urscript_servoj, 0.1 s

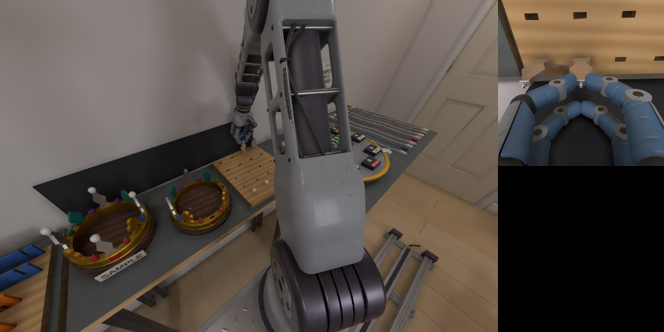R joints 25 32 97 6 43 -119, 864 -245 73, 16 0 -99, 0 100 0, 6, tips 18 -11 146, 18 12 146, -18 5 146, -18 -6 145. Torso joints 344. Camera 301 139 487, 60 -46 -65, -61 -79 0
servoj([0.4407, 0.5559, 1.6934, 0.1026, 0.7525, -2.0857])
rq_move(242)
set_thumb([0.018, -0.011, 0.146])
set_index([0.018, 0.012, 0.146])
set_middle([-0.018, 0.005, 0.146])
set_ring([-0.018, -0.006, 0.145])
set_torso([0.344])

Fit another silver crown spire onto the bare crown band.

servoj([0.4406, 0.5509, 1.6898, 0.1015, 0.7610, -2.0843])
rq_move(255)
set_thumb([0.018, 0.002, 0.140])
set_index([0.018, -0.008, 0.137])
set_middle([-0.018, -0.013, 0.136])
set_ring([-0.018, 0.011, 0.136])
